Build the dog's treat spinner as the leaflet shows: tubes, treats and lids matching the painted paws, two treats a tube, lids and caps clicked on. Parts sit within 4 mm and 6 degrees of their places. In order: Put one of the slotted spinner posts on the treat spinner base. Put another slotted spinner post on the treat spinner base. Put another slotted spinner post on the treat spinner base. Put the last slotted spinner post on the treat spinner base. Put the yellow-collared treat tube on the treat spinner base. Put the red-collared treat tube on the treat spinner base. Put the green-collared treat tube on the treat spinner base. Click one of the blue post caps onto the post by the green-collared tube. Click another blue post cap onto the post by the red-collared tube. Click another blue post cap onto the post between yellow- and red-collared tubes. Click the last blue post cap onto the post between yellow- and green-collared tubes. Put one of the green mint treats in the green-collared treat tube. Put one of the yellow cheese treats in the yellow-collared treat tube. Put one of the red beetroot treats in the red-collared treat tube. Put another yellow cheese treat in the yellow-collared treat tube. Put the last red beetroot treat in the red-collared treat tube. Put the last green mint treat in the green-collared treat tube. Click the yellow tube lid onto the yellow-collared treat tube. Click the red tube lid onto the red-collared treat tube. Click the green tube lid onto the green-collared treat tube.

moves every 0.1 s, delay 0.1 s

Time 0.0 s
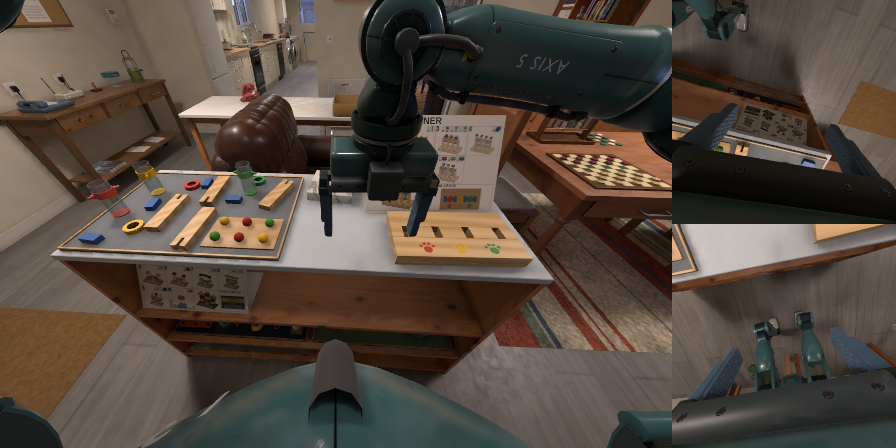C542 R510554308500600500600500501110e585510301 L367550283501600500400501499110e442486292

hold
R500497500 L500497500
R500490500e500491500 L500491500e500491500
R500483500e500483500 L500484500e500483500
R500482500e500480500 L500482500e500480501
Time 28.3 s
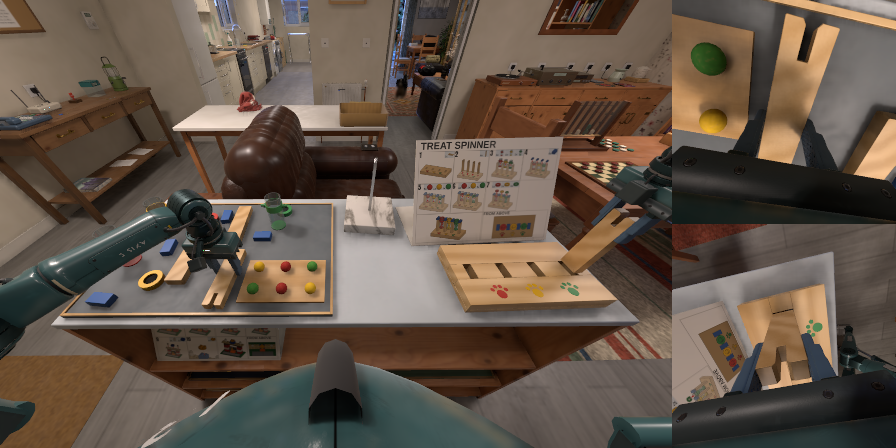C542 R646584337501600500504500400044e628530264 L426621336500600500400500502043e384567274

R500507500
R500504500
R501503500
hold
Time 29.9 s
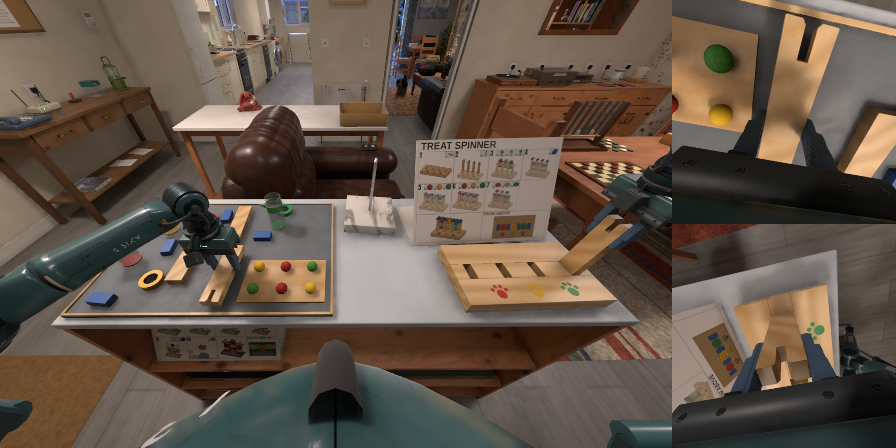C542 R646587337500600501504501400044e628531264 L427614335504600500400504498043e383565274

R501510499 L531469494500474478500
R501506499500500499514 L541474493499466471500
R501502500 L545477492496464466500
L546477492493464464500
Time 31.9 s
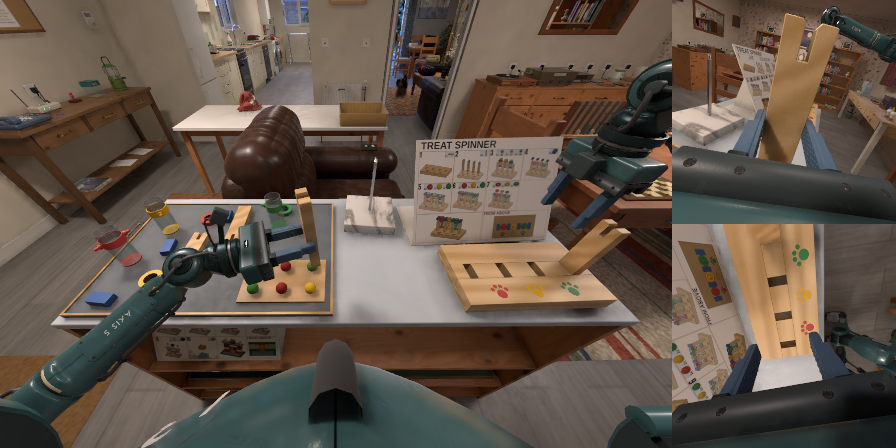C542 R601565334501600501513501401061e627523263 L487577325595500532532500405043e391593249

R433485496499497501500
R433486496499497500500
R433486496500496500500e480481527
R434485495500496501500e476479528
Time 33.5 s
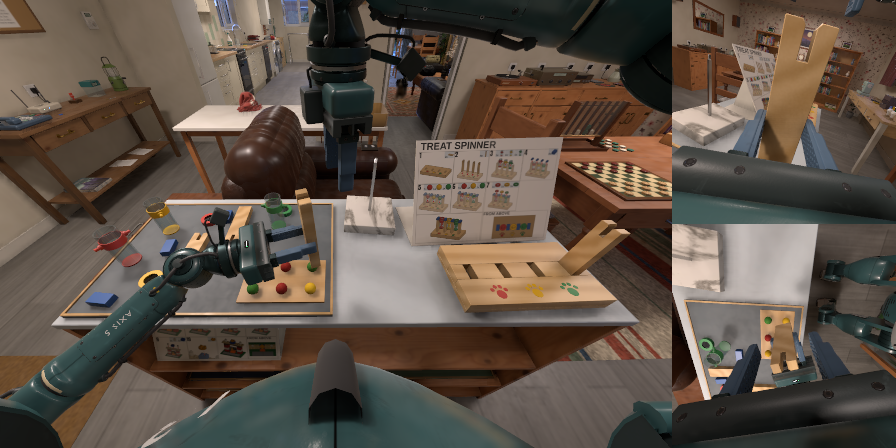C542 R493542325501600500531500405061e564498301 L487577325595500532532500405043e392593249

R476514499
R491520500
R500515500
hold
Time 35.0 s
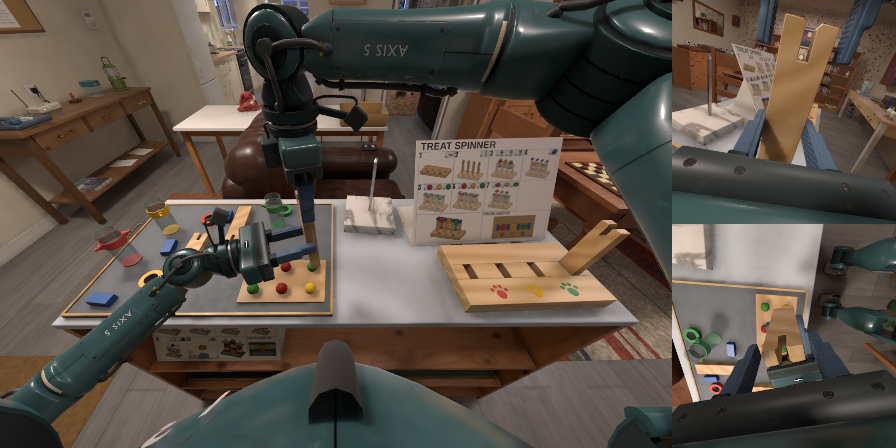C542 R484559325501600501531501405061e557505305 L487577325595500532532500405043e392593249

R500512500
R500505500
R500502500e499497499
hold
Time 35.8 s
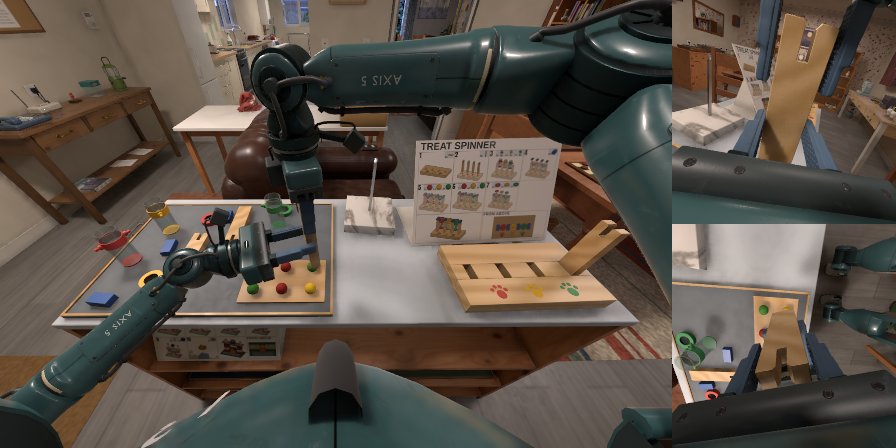C542 R484564324501600501531500405044e557506305 L487577325595500532532500405043e392593249

R500500500500500500490
R500500500500500500490
R500500500500500500490
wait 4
L500500500500500500519
hold
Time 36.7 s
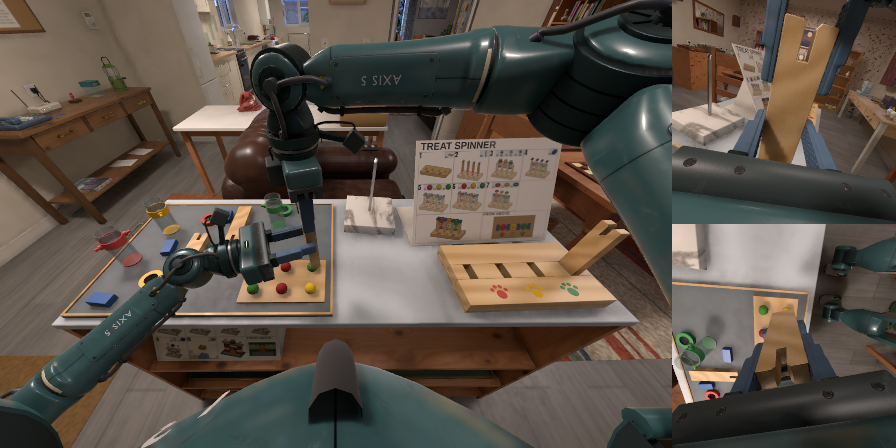C542 R484564324501600501531500405044e557506305 L487577325595500532532500405045e392593249

hold
hold
L500500499
hold
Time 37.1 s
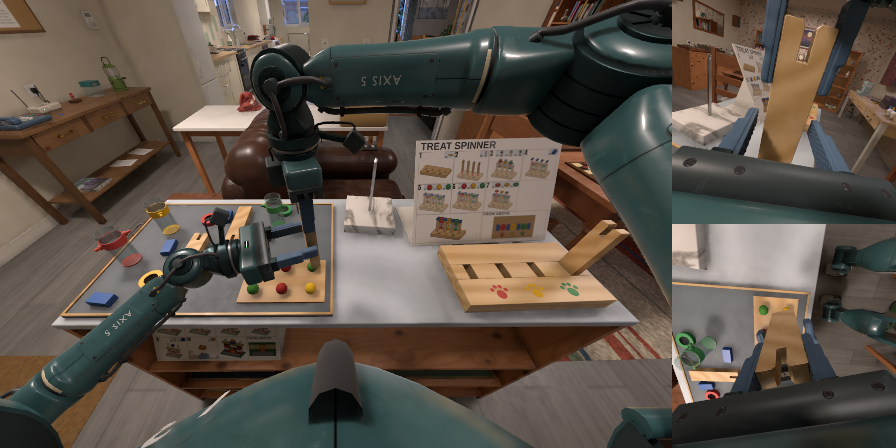C542 R484564324501600501531500405044e557506305 L487577325595500532532500405062e392593249

hold
hold
L494500499
L485500495
L472503494497500502500
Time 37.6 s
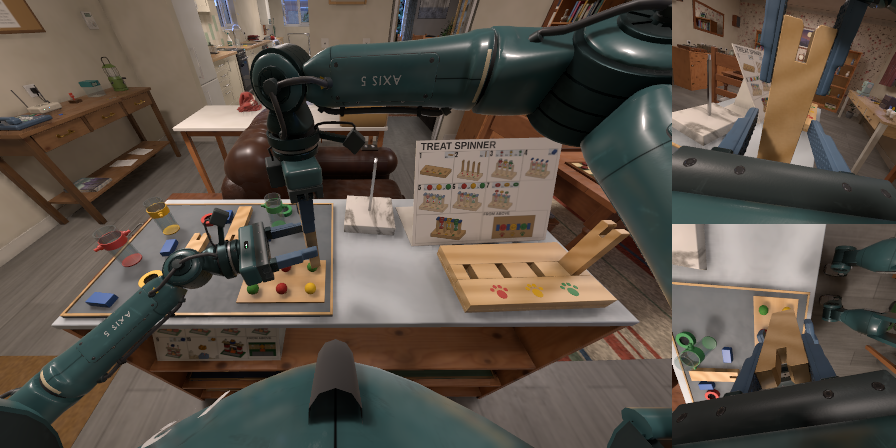C542 R484564324501600501531500405044e557506305 L486577325595500532532500405062e391593248

L459507496491499506500
R504500500 L451512503482498512500
R512500501 L449517509473497517500
R527501503500501501500 L447520515468494521496
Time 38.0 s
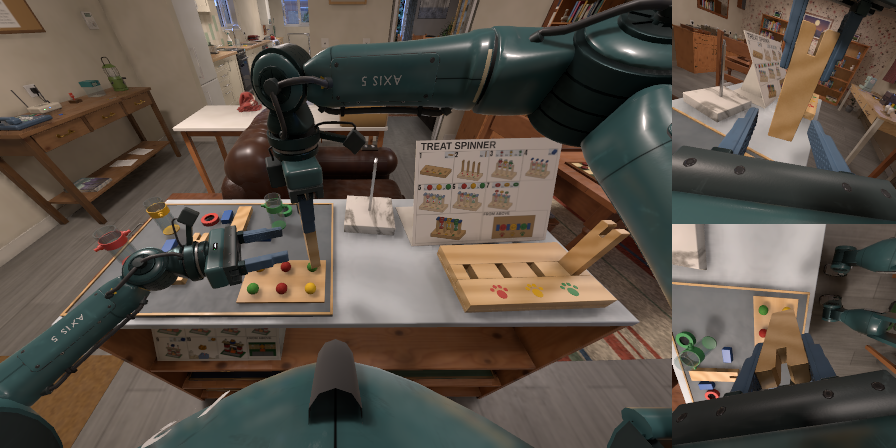C542 R485564324501600501531500405044e557506305 L471580324594513533534490406062e381583242

R544502504500503501500 L445522516467491523500
R557502504500504500500 L443522517468488524500
R563502504499504500500 L443522516469485524500
R565503504499503500500 L442521516471483524500
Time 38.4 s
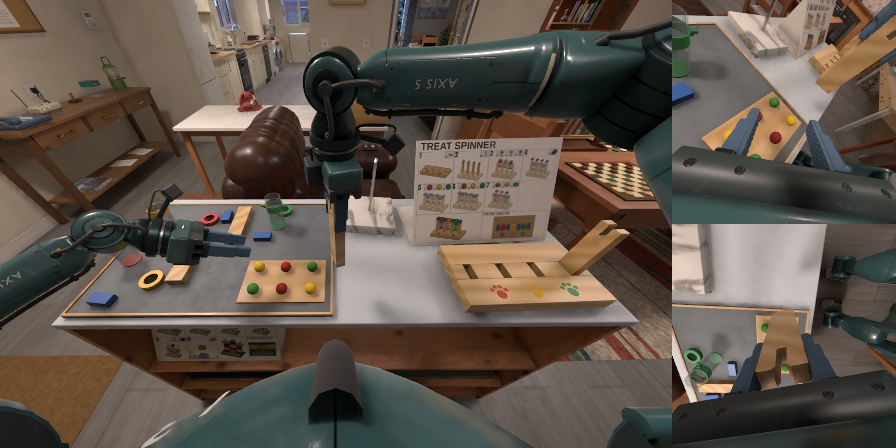C542 R504565326500600501527501404044e579507302 L444590330576560527557462427058e370559249

R565504504499503500500e553505478 L441520515473481524500
R565503504500503499500 L441520515476479525500
R565502505500504499500 L440520515478477527500
R565503505500504500500 L442519515480477527500
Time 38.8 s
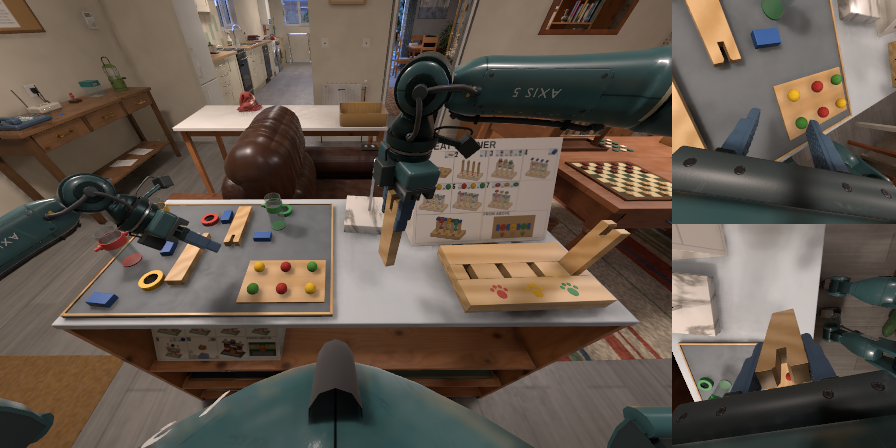C542 R531566329500600501523501403044e601511292 L418597336543589517586466463058e372557258

R565503505499504500500 L443517515483477527500
R565503504499503500500 L453514512487480523500
R565503505500503499500e530511468 L467509508492486517500
R565503505500504500500e526509468 L482506505495492510500
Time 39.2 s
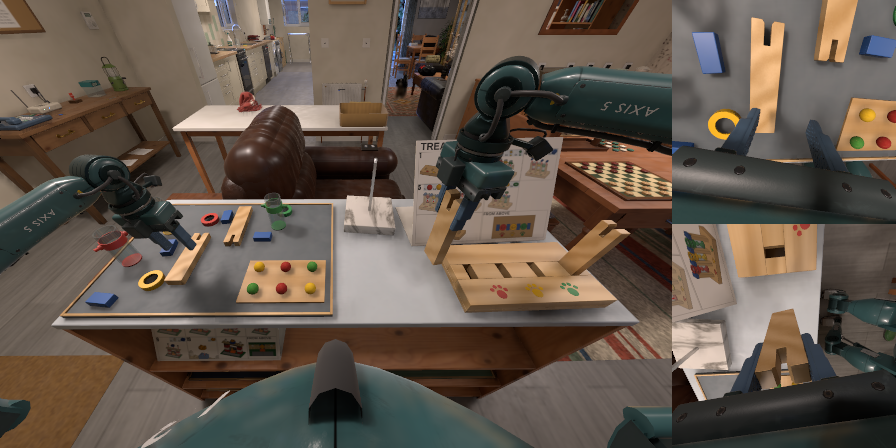C542 R558568331500600500518500402044e617517279 L396603341506600503600494497058e376557268

R564502505500504500500 L494503502
R564502505500504500500
R565503505500504499500 L501501500
R565503505500503500500
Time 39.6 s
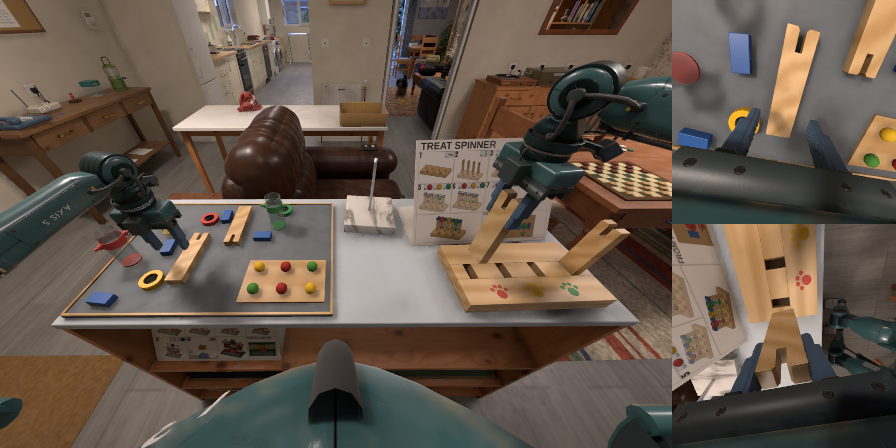C542 R582568333500600500513500401044e623520270 L393603342501600500600499502058e377557269

R565503505500503500500
R563503505500504500500
R561502505500504499500e503501493
R550502504500503499500
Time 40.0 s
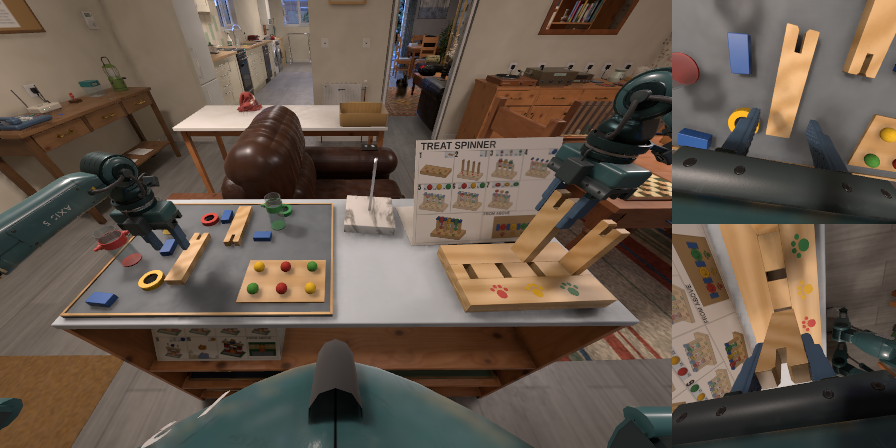C542 R612570336499600500507500400044e628525262 L393604342500600500600500502058e377558269

R535500503
R519500502
hold
R501500501
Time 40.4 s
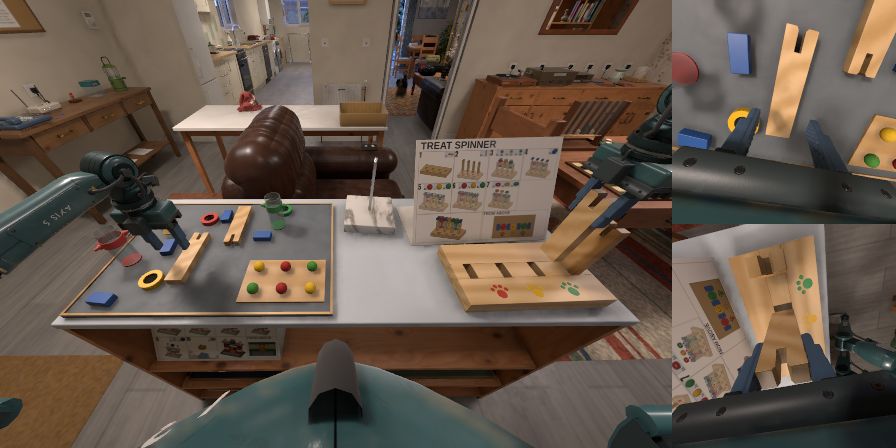C542 R625570337500600500505500400044e628525261 L394603342501600500600499502058e377557269

hold
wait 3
R499499501
hold
R499500500
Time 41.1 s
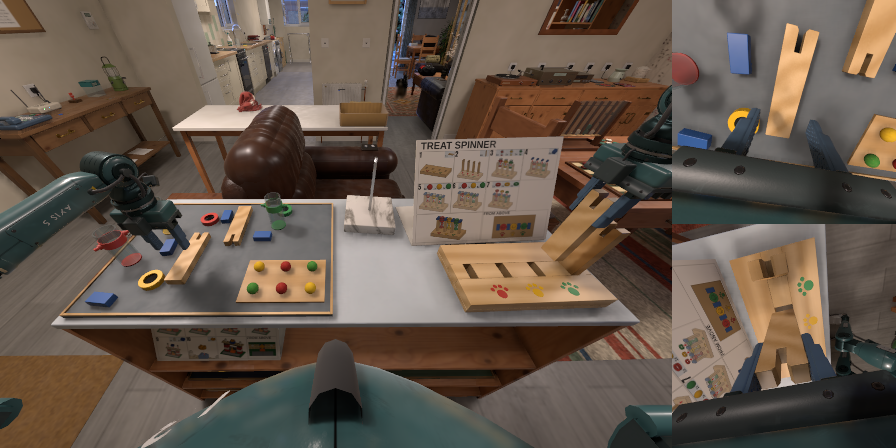C542 R625570337500600500505500400044e628525262 L394603342501600500600499502058e377557269

hold
hold
L500506499
L501513498
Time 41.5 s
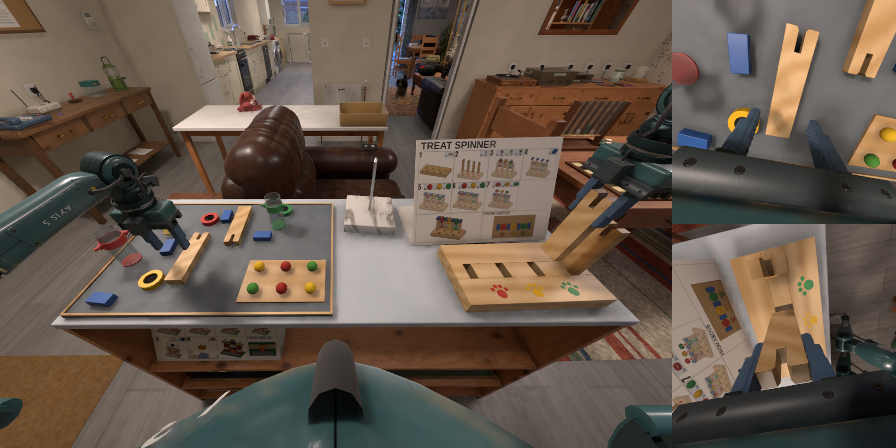C542 R625571337500600500505500400044e628525262 L394604342501600500600499502058e377558269

L501524496500499501500
L502531495
L502531496
L501525498
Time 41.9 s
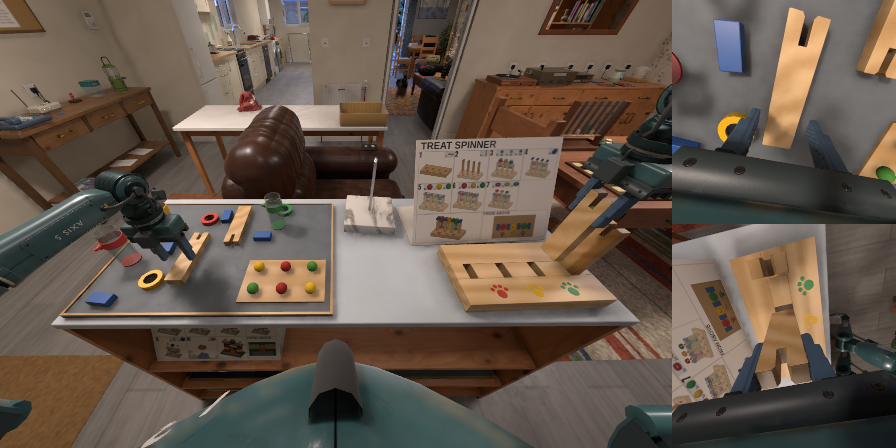C542 R625570337500600500505500400044e628525262 L394615340500600500600500502058e377561267

L500518500
L500512500
hold
hold
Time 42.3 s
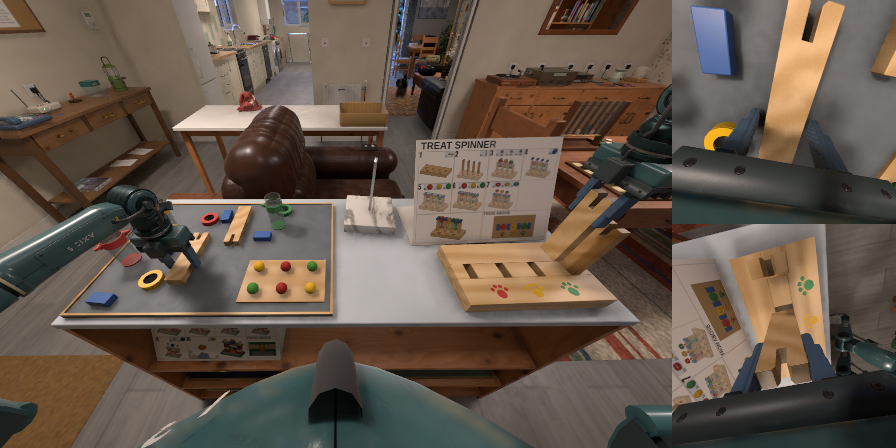C542 R625571337500600500505500400044e628525262 L394621340499600500600501502058e378563267

hold
L500500500500499500460
L500500500500499500460
L500500500500500500460
L500500500500500500460
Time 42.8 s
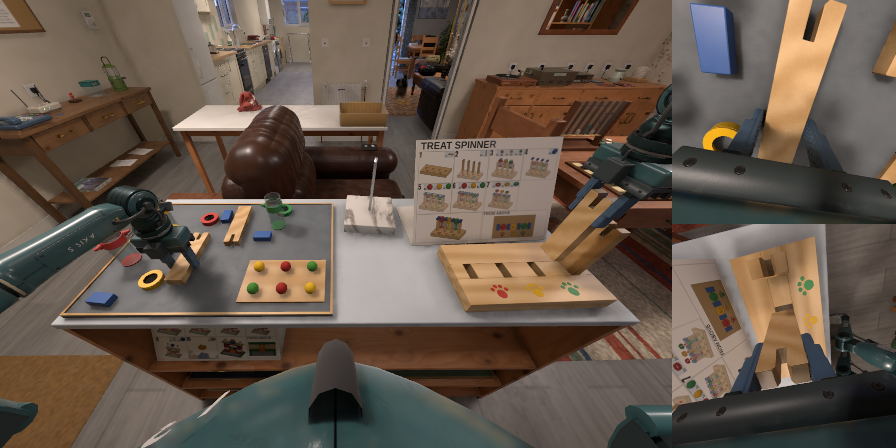C542 R625570337500600500505500400044e628525262 L394621340499600500600501503044e378563267

L500500500500500500490
L500500500500500500490
L500500500500500500490
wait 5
R500504500500501500500
R500510500
R500520499
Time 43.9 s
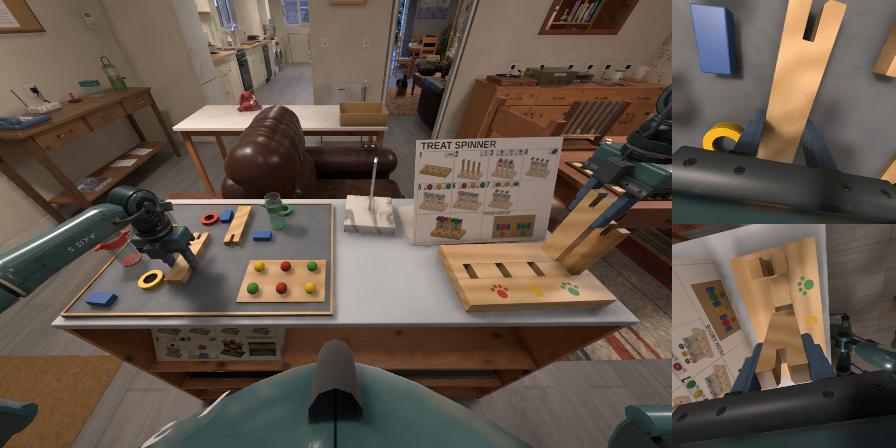C542 R625571337500600500505500400044e628525262 L394621340499600500600501503043e378563267

R499525499
R499524499
R500517500
R500512499
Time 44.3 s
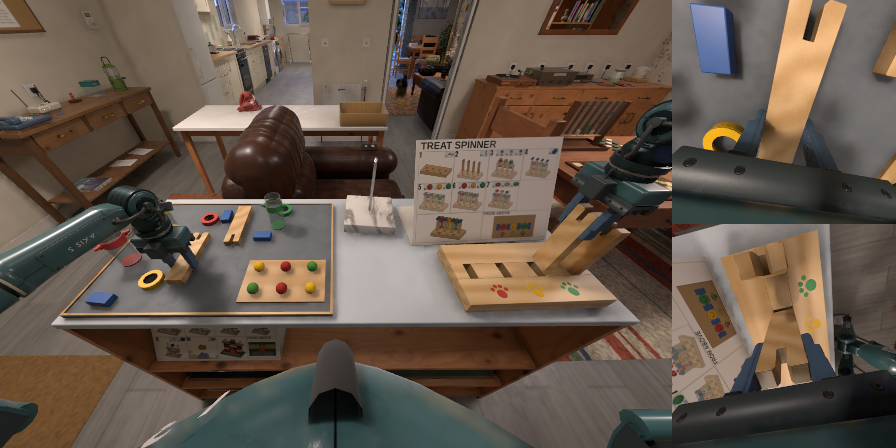C542 R624580337500600500504500400044e629527261 L394621340499600500600501503043e377563267

R500510500
R500508500
R500504500
R500501500
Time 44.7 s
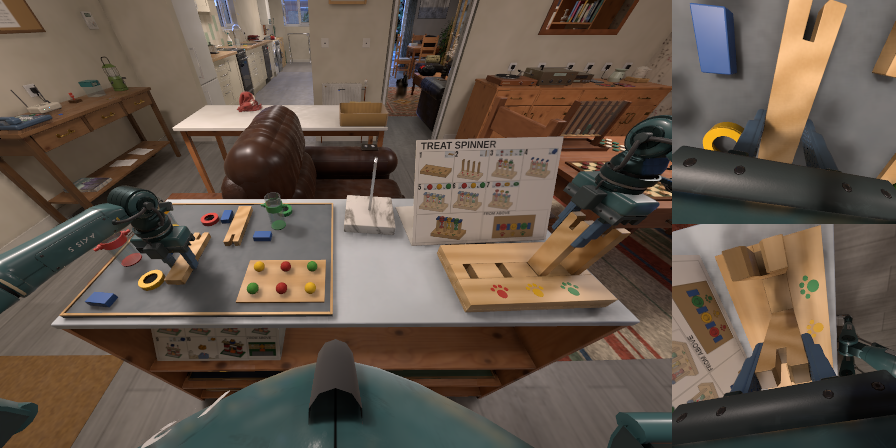C542 R625585337500600500504500400044e629529261 L394621340499600500600501503043e378563267

hold
hold
hold
R500502500 L500490500
R500504500 L502478500501501499500
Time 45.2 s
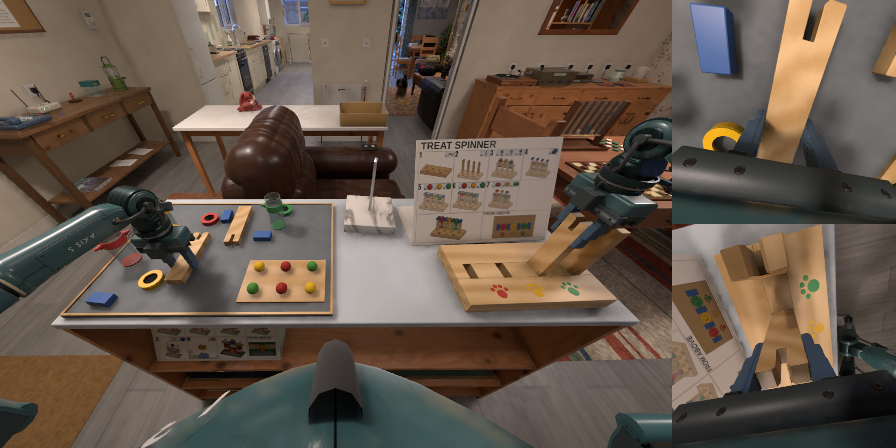C542 R625585337499600500504500400044e629529261 L394621340499600500600501503043e377562267

R500508500 L513468498504505494500
R500510499 L527465495506511488500
R500509500 L546469492510518481500
R500506500500501500514 L561474490514523475500
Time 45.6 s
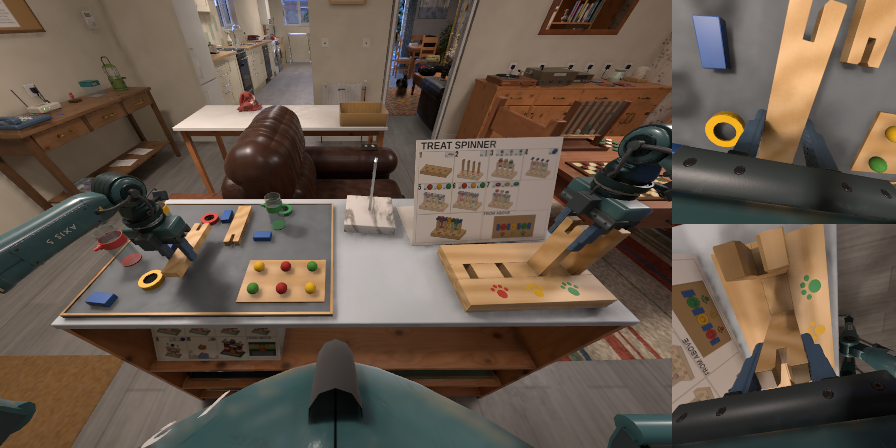C542 R624589336500600500504500400044e629530261 L402608339511599506599489492043e374559263

L568478489518524473500
L569477489521524473500
L569476488523522474500
L568475488526521474500
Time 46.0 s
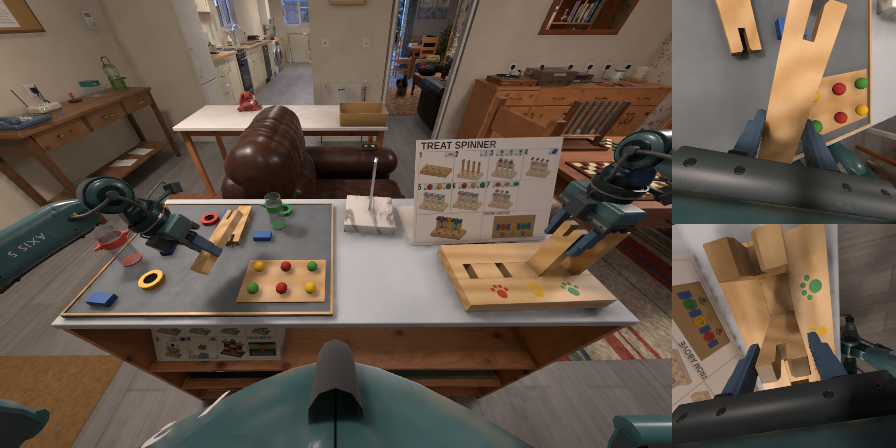C542 R625590337500600500504500400058e629530261 L426600336545587518584465458043e372559257

L566475489528519474500
R500498500 L565475489530516475500
R500491500 L565474489532513476500
R499481500 L563473488533510477500
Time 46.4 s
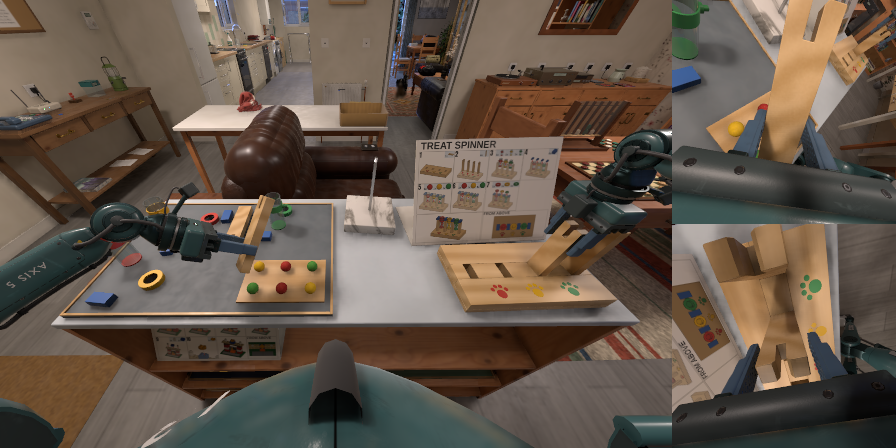C542 R625589337500600500504500400058e629530261 L454591331578555528553464424043e373566252

R495467500500499500500 L560474489533508478500
R488456499 L554476490530505480500
R472453499500498500500e497484502 L540482492523503484500
R457456497500497500503 L525489494515501490500
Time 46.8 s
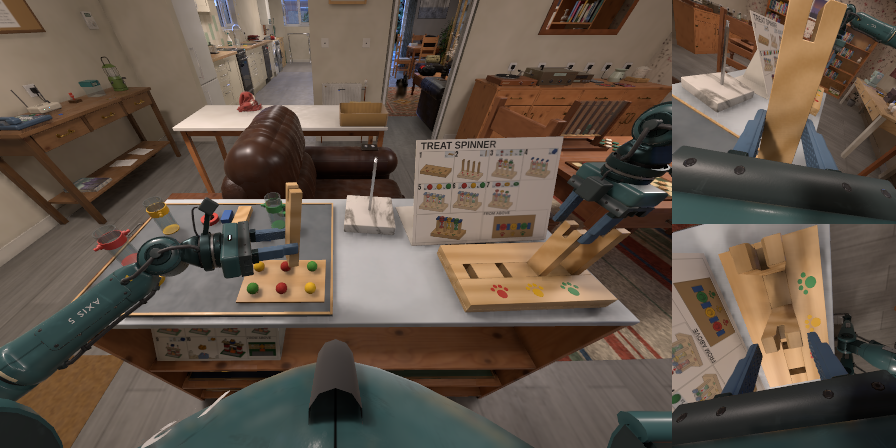C542 R621575336500600500504500400058e628526261 L483579326594510533533493406043e388590249

R448457497500496500500 L512495497508501495500
R446459496499496500500
R444460497499496500500
R443463496500497500500
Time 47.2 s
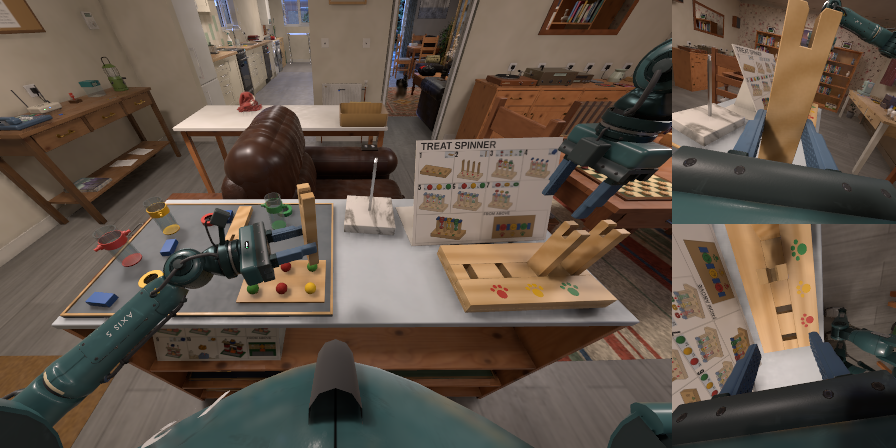C542 R600557335500600500510500401061e625519267 L487578325595500532532501405043e392594248

R441469496500497500500e483477519
R439476496500496501500
R437485497500496501500
R434492496500496501500
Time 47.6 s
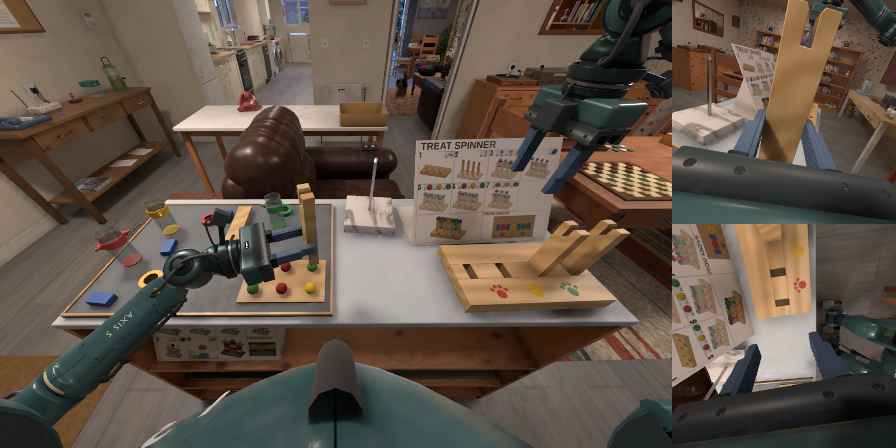C542 R578546333500600500514500401061e619512273 L487578325595500532532500405043e392594248

R432497495500496500500e471483527
R432499495500496500500e467482527
R431500496500496500500e462483527
R431500496500496501500e458486527
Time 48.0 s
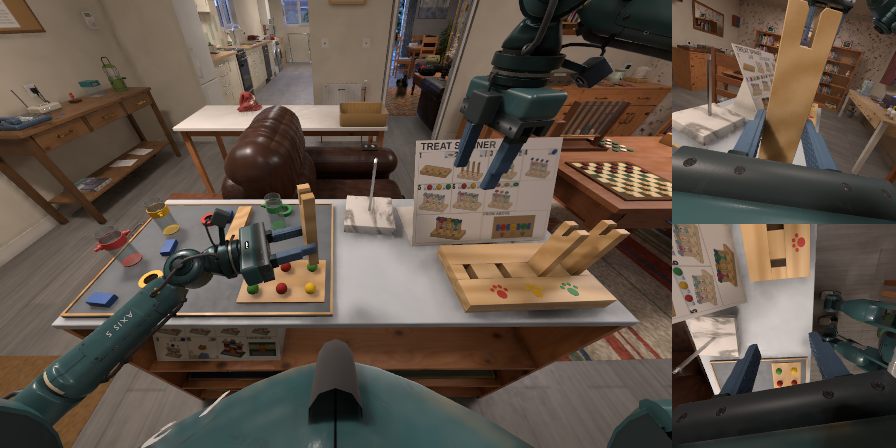C542 R551544331501600500520500402061e607505283 L487578325595500532532500405043e392594248

R431500496500497501500e455487525
R431499496500497501500e451488524
R431499496500496501500e448490521
R432500496500496500500
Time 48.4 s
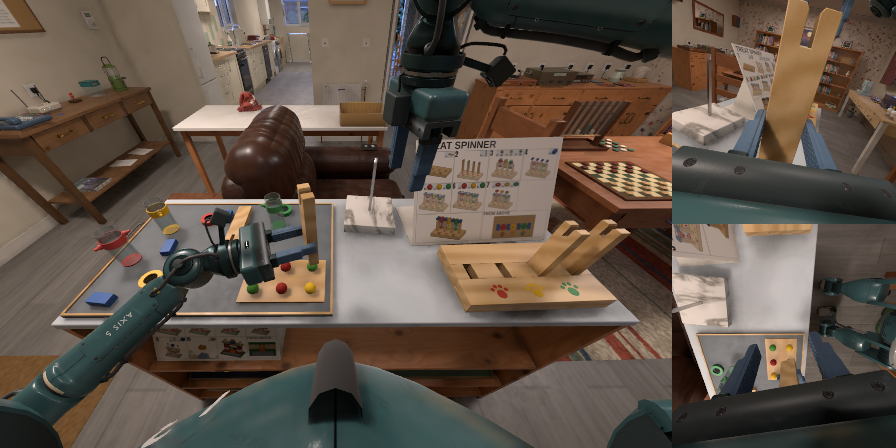C542 R518544328500600500525500403061e583498296 L487578325595500532532500405043e392594248

R434500496500496500500
R438500496501497501500
R454500497501497501500
R471500498
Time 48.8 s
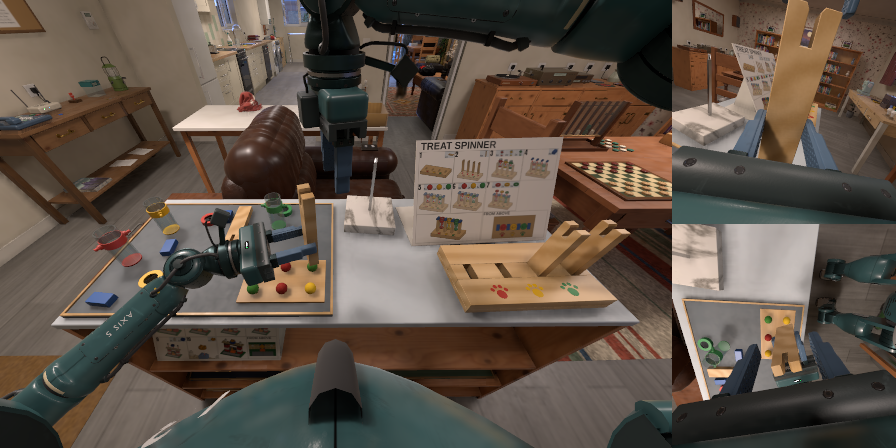C542 R492544326500600500530500405061e561497301 L487578325595500532532500405043e392594248

R487499500
hold
hold
hold
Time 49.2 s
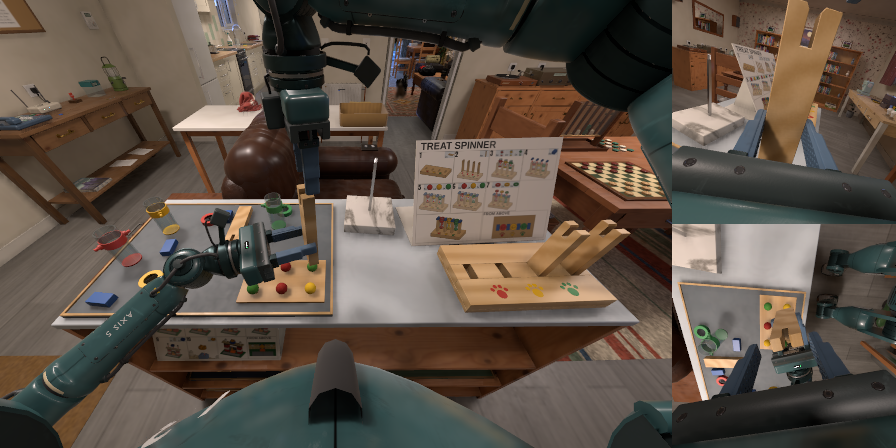C542 R486544326500600500531500405061e557497301 L487578325595500532532500405043e392594248

R500500500
B500500499
B499504492
B499511478
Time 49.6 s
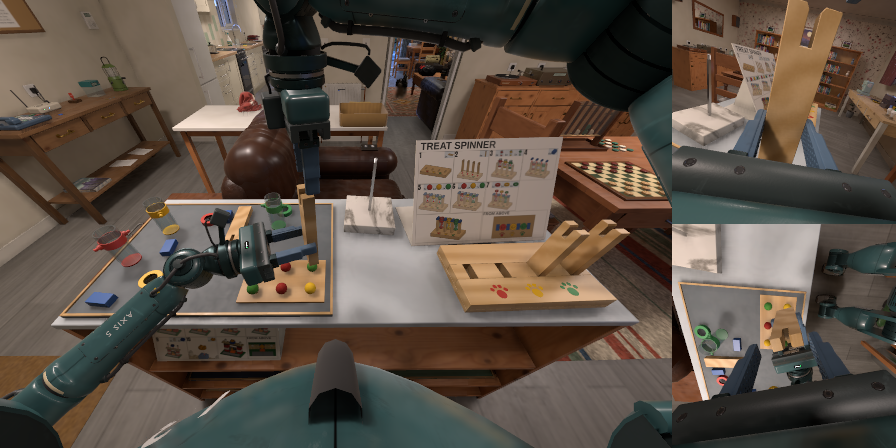C542 R486544326500600500531500405061e557497301 L487578325595500532532500405043e392594248

B499519462
B499526448
B498531440
B498533435
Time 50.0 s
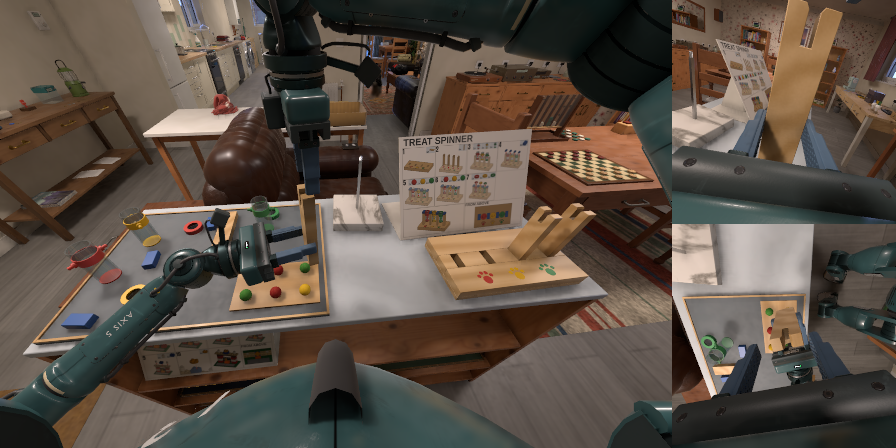C542 R487544326500600500531500405061e558497301 L487578325595500532532500405043e392594248

B498533435
B499530440
B499526450
B499519463
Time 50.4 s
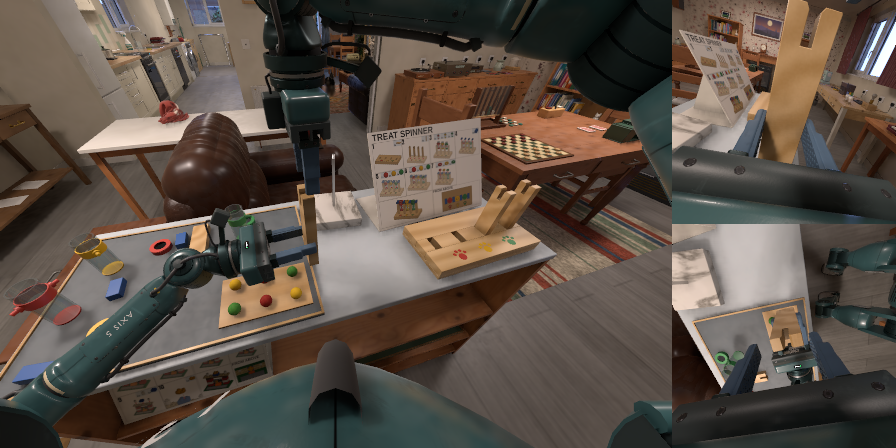C542 R487544326500600500531500405061e558497301 L487578325595500532532500405043e392594248

B499511478
hold
hold
hold
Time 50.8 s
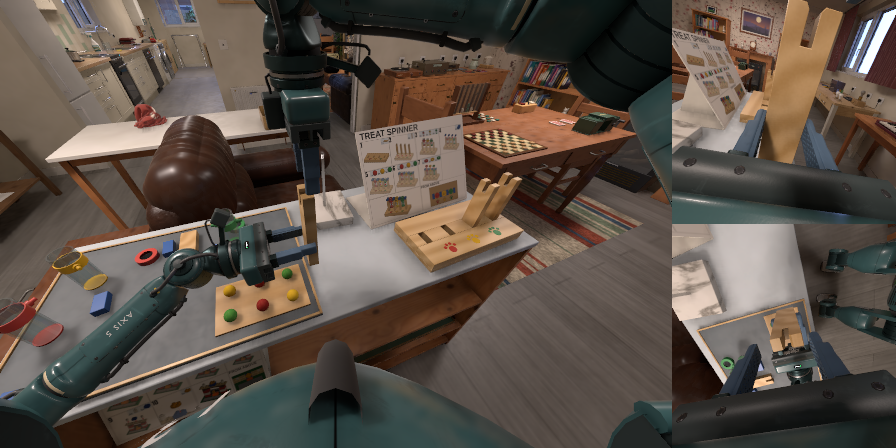C542 R487544326500600500531500405061e558497301 L487578325595500532532500405043e392594248

hold
hold
R497506498500499500500
R495512496500498501500
R496521496
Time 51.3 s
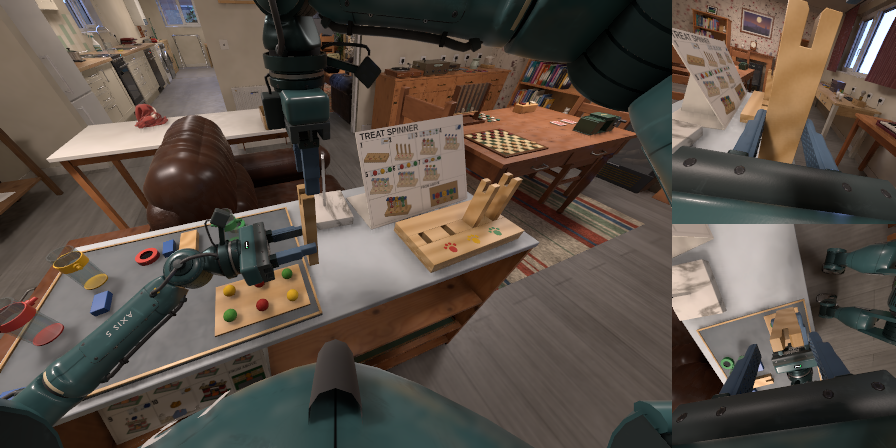C542 R486545326500600500532500405061e557497301 L487578325595500532532500405043e392594248

R498527498
R499530499
R500527500
R500519500
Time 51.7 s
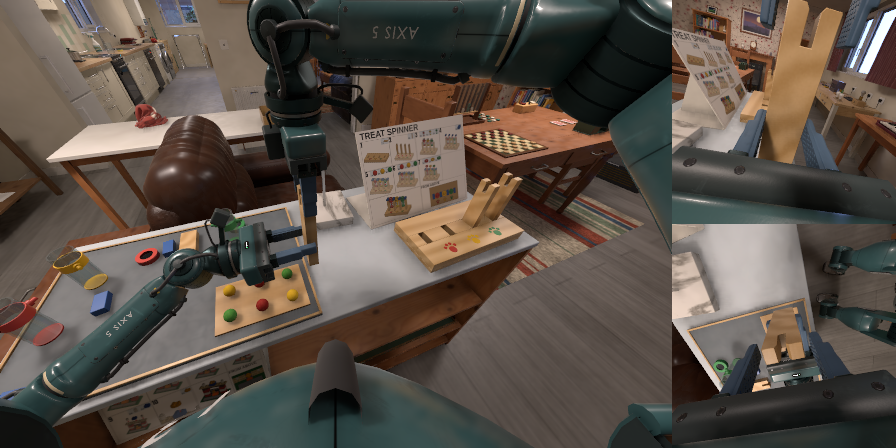C542 R485556324499600500533500406061e558503304 L487578325595500532532500405043e392594248

R500512500
R500506500
R500502500
hold
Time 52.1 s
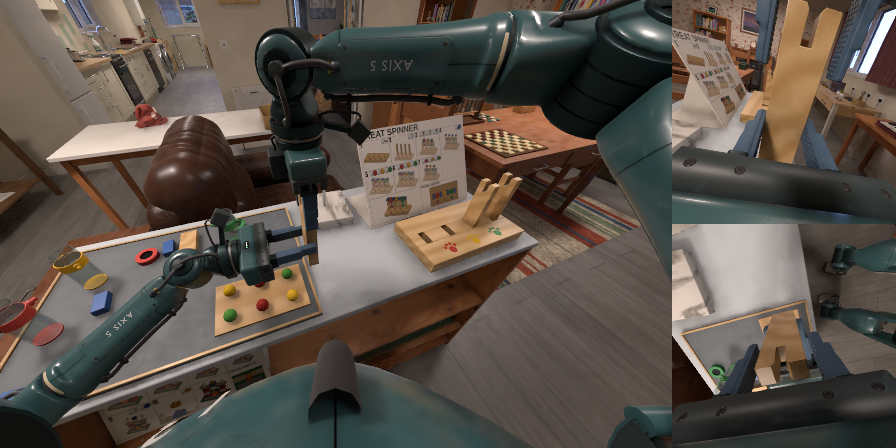C542 R485561324499600500533501406061e559504304 L487578325595500532532500405043e392594248

R500500500500500500460
R500500500500500500460
R500500500500500500460
R500500500500500500460
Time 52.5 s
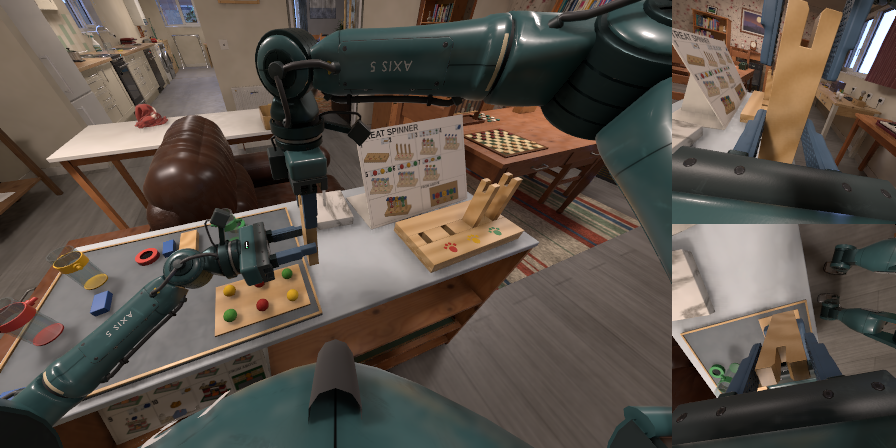C542 R485561324499600500533501406044e559504304 L487578325595500532532500405043e392594248

R500500500500500500460
R500500500500500500490
R500500500500500500490
R500500500500500500490
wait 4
L500500500500500500519
hold
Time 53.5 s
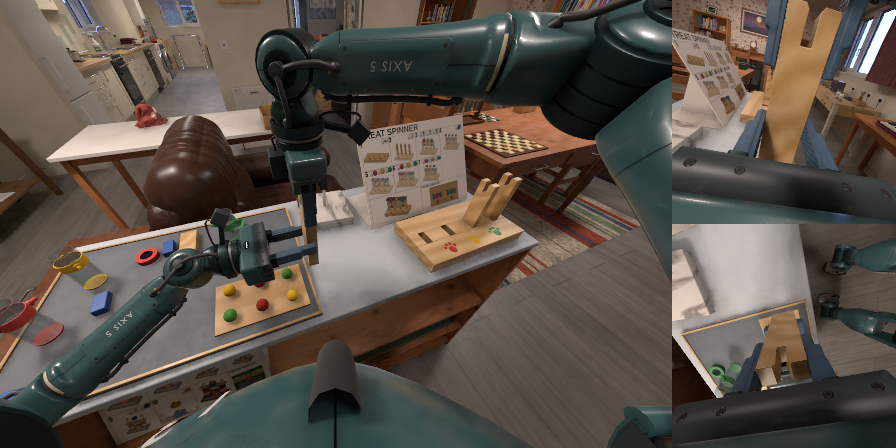C542 R485561325499600500533501406044e559504304 L487578325595500532532500405047e392594248

hold
hold
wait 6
L494500498
L485500495
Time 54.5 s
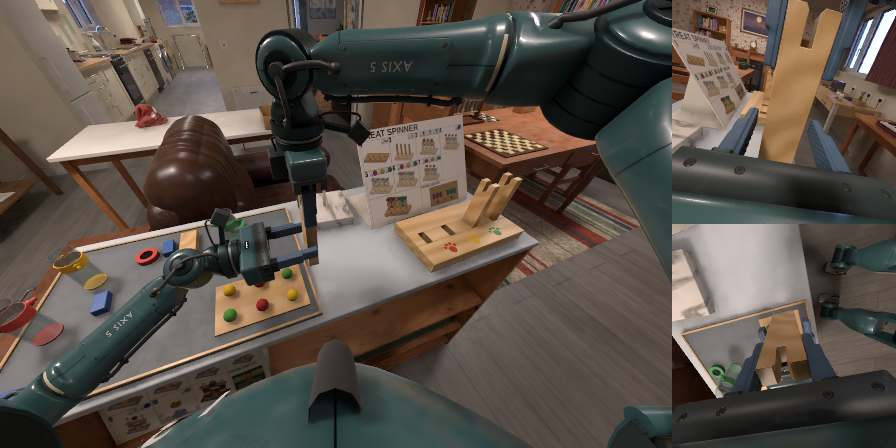C542 R485561324499600500533501406044e559504304 L487578325595500532532500405062e392593248

L471502494502500504500
L458507497506502512500
R504500502 L450512505510504522500
R512501506 L446517514515505531500
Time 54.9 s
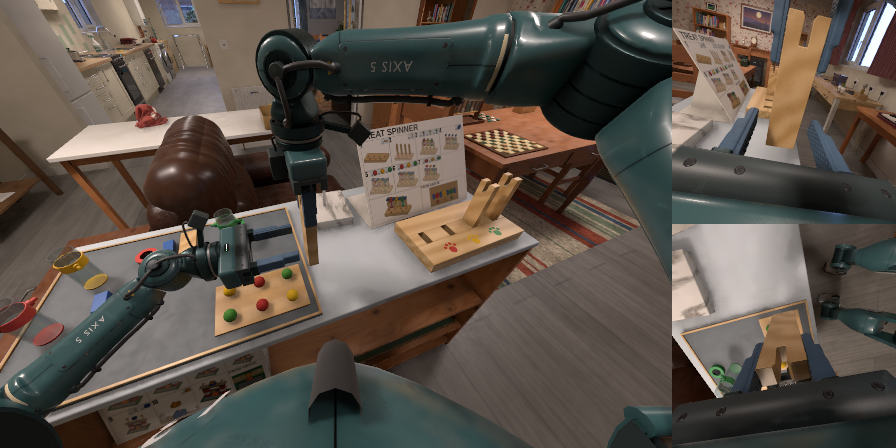C542 R485561325499600500533501406044e559504305 L474579323595509530530509405062e383586243

R527502513500499500500 L444520519518508537496
R544504520 L442522521518511540500
R556505526499499500500e543506495 L441522522516514540500
R561506529 L440521522515517539500
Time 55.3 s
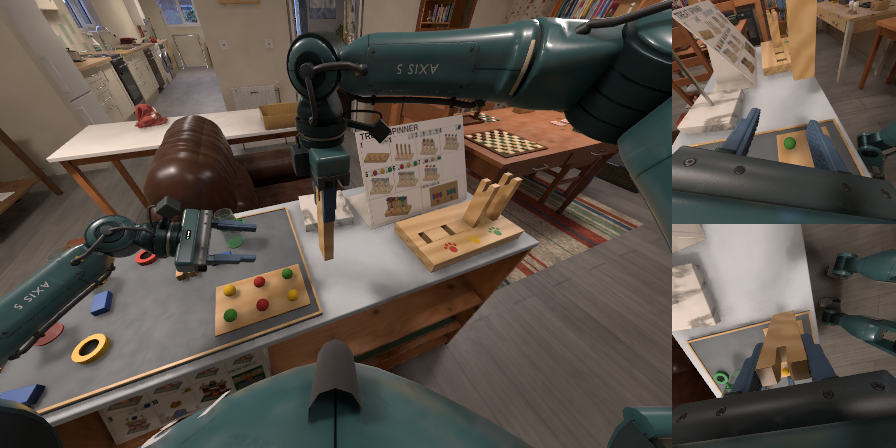C542 R498562331499600500534501406044e572507304 L449588331583550525503541409058e375572250

R562505530500499499500 L439521521513520538500
R562506529500499499500 L439520521510522537500
R563505529500499499500 L439520521508524537500
R563506530500499500500 L438519521505527536500
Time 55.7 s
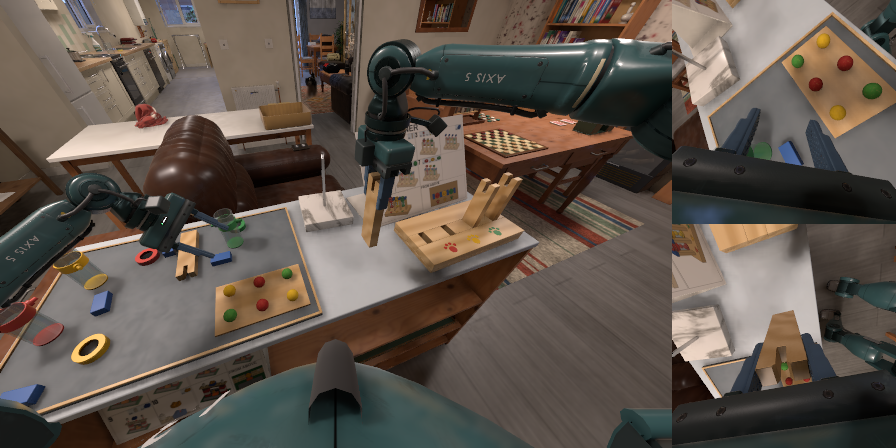C542 R524565344499600500535500406044e588511300 L423595339553583515454544423058e376565262

R563506529500498500500e525507489 L438518521502528535500
R563506530 L440517520500528533500
R562505530500499499500 L450514517499524527500
R562505529500499499500 L465509512498517519500
